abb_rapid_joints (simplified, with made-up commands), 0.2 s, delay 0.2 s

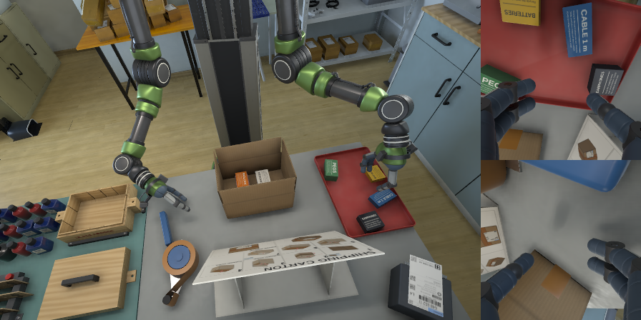R joints 13 2 63 85 -68 88, 488 -117 839, 12 63 -77, -63 -55 -55, 60, tips 0 -40 146, 12 38 147, -12 38 146. L joints 52 1 93 29 -64 145, 398 523 916, 5 -12 -99, 94 34 1, 57, tips 0 38 146, 12 -36 147, -12 -36 146. Torso joints 782. Base. Camera 861 216 1611, -59 -15 -79, -11 99 -11
T_ROB_R: MoveAbsJ [12.9,1.9,63.1,84.8,-68.5,87.9], v10, fine, tool0;
T_ROB_R: g_MoveTo 60.3;
T_ROB_R: Set_thumb [0.0,-39.6,145.8];
T_ROB_R: Set_index [11.5,38.0,146.8];
T_ROB_R: Set_middle [-11.5,37.7,146.4];
T_ROB_L: MoveAbsJ [52.2,0.8,93.5,28.9,-64.0,144.7], v10, fine, tool0;
T_ROB_L: g_MoveTo 57.3;
T_ROB_L: Set_thumb [0.0,38.1,145.7];
T_ROB_L: Set_index [11.5,-36.4,146.5];
T_ROB_L: Set_middle [-11.5,-36.3,146.3];
Set_torso [781.6];
Set_base [0.0,0.0,0.0];

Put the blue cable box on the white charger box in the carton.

T_ROB_R: g_MoveTo 60.6;
T_ROB_R: Set_thumb [0.0,-39.3,145.8];
T_ROB_R: Set_index [11.5,38.5,146.7];
T_ROB_L: MoveAbsJ [55.5,8.4,75.1,26.2,-50.4,150.2], v400, fine, tool0;
T_ROB_L: g_MoveTo 57.8;
T_ROB_L: Set_thumb [0.0,38.3,145.7];
T_ROB_L: Set_index [11.5,-36.8,146.5];
T_ROB_L: Set_middle [-11.5,-36.6,146.4];
Set_base [-0.1,0.1,0.0];
